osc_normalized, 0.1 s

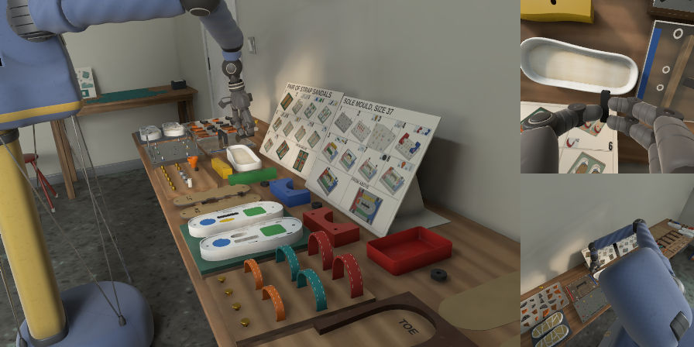R 719 -320 70, 12 -2 -99, 11 99 0, 6, tips 0 -19 160, 15 10 160, -15 10 160. Base. Camera -34 -1858 474, 43 84 -32, 87 -48 -9

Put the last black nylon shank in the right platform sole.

[-0.070, -0.132, 0.000, 0.000, 0.000, 0.000, 1.00, 0.000, 0.000, 0.000, 0.000, 0.000, 0.000, 0.000, 0.000, 0.000, 0.000, 0.000, 0.000]
